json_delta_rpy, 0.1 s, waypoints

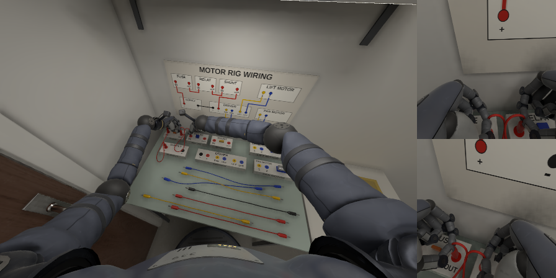R 667 84 73, 3 49 -87, 96 -26 -12, 0, tips 18 38 107, 20 52 108, 7 43 68, -10 41 61, -21 40 55. L 684 138 75, -3 -56 -83, -100 0 3, 0, tips 17 -40 107, 19 -52 108, 7 -45 62, -10 -43 56, -22 -42 50. Base. Camera 125 -3 677, 62 -2 -78, -4 -100 0

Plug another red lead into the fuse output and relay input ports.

{"right": {"position": {"x": 0.1, "y": 0.1, "z": -12.5}, "rotation": {"roll": 0.3, "pitch": -0.7, "yaw": 0.0}, "thumb": {"thumb_x": -0.1, "thumb_y": 4.6, "thumb_z": -2.2}, "index": {"index_x": 0.5, "index_y": -3.8, "index_z": -2.1}, "middle": {"middle_x": 0.0, "middle_y": 0.0, "middle_z": 0.5}, "ring": {"ring_x": -0.1, "ring_y": 0.1, "ring_z": 0.8}, "little": {"little_x": 0.5, "little_y": -0.3, "little_z": 0.3}}, "left": {"position": {"x": 0.1, "y": -1.1, "z": -14.7}, "rotation": {"roll": -0.2, "pitch": 0.1, "yaw": 0.0}, "thumb": {"thumb_x": 2.3, "thumb_y": -16.4, "thumb_z": -10.9}, "index": {"index_x": 3.2, "index_y": 14.4, "index_z": -9.9}, "middle": {"middle_x": 0.0, "middle_y": -0.1, "middle_z": 0.0}, "ring": {"ring_x": 0.1, "ring_y": 0.1, "ring_z": 0.4}, "little": {"little_x": 0.5, "little_y": 0.0, "little_z": 0.4}}, "base": {"forward": 0.0, "left": 0.0, "turn_left": -0.1}}
